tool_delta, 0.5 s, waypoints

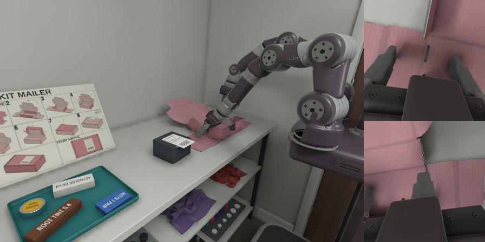R 255 311 1165, -21 97 13, 66 5 75, 0. L 129 399 958, -47 82 32, 63 5 77, 93. Base. Camera 423, 1 34 94, 100 -4 0

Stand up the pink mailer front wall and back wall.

R562503533501510499500 L493500507501500501501 B500500500
